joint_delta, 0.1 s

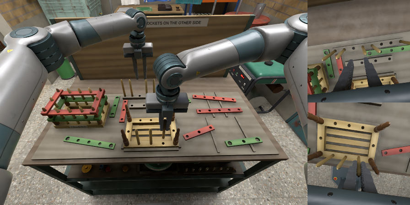R joints 102 23 -98 129 -85 81 -75, 438 -59 154, 1 0 -100, -1 -100 0, 11. L joints 97 14 -92 68 97 -91 54, 730 44 187, -1 0 -100, 0 -100 0, 30. Torso joints 716. Base. Camera 151 -16 602, 68 -1 -73, -2 -100 -1

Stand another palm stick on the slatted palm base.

R483496489515480493520489 L496464495449492509484500 B500500500
